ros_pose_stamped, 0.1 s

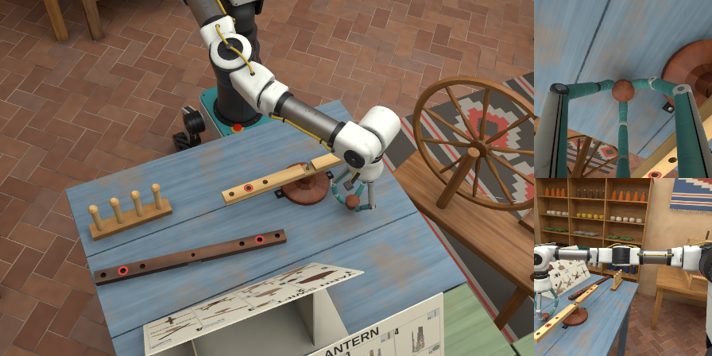R 729 -43 30, 0 0 -100, -100 6 0, 31, tips 0 -22 198, 20 11 199, -19 11 199. Base. Camera 1230 -628 1187, -47 30 -83, 47 88 5
pose: {position: {x: 0.7292, y: -0.0433, z: 0.0304}, orientation: {x: -0.684, y: 0.729, z: -0.001, w: 0.001}}
gripper: {position: 0.0314}
thumb: {thumb_x: 0.0000, thumb_y: -0.0220, thumb_z: 0.1983}
index: {index_x: 0.0197, index_y: 0.0114, index_z: 0.1988}
middle: {middle_x: -0.0185, middle_y: 0.0110, middle_z: 0.1988}
base: {forward: 0.0000, left: 0.0000, turn_left: 0.000}

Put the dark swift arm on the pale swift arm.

pose: {position: {x: 0.7290, y: -0.0434, z: 0.0273}, orientation: {x: -0.684, y: 0.729, z: -0.001, w: 0.001}}
gripper: {position: 0.0168}
thumb: {thumb_x: 0.0000, thumb_y: -0.0077, thumb_z: 0.1942}
index: {index_x: 0.0003, index_y: -0.0003, index_z: 0.1922}
middle: {middle_x: 0.0010, middle_y: 0.0000, middle_z: 0.1918}
base: {forward: 0.0000, left: 0.0001, turn_left: 0.000}
